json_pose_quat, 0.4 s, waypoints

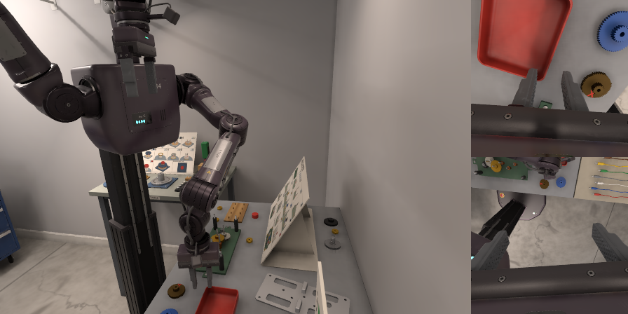R 334 -136 605, 0 0 -100, 59 -81 0, 110. L 404 -87 63, 0 0 -100, -76 -65 0, 32. Base. Camera 869 -474 622, -60 74 -30, 78 62 -5
{"right": {"position": [0.334, -0.136, 0.605], "rotation": [0.001, 0.950, 0.311, -0.001], "gripper": 0.110}, "left": {"position": [0.404, -0.087, 0.063], "rotation": [0.001, -0.907, 0.421, 0.002], "gripper": 0.032}, "base": [0.000, 0.000, 0.000]}

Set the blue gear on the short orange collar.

{"right": {"position": [0.333, -0.139, 0.605], "rotation": [0.001, 0.950, 0.311, 0.000]}, "left": {"position": [0.403, -0.089, 0.063], "rotation": [0.002, -0.907, 0.421, 0.002]}, "base": [0.000, 0.000, -0.192]}
